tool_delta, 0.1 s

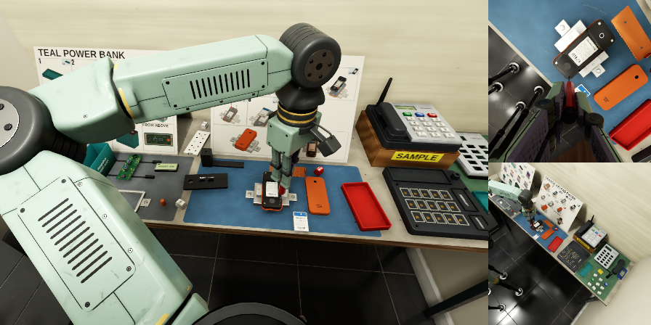R 86 375 337, 0 100 0, 73 0 68, 12. Base. Head 4 45. Camera 1319, 0 71 70, 100 0 0

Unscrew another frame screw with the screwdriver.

R500500503501499443488 B500500500 E499500
